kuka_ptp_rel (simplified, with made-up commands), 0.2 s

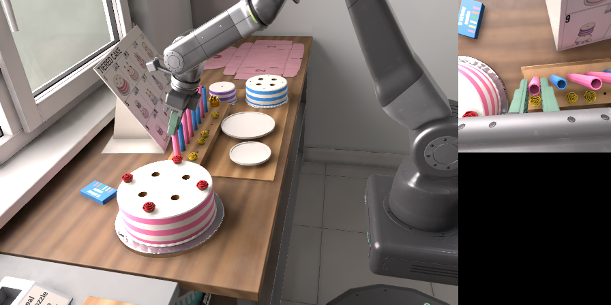R joints 4 41 79 2 40 -7, 663 -106 124, 34 0 -94, 1 -100 0, 17. Torso joints 404. Base. Camera 282 734 612, 23 -81 -53, -97 -24 -6

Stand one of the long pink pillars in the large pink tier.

PTP_REL {A1 0.02, A2 -1.30, A3 -0.70, A4 -0.08, A5 1.99, A6 0.10}
GRIP(11.1)
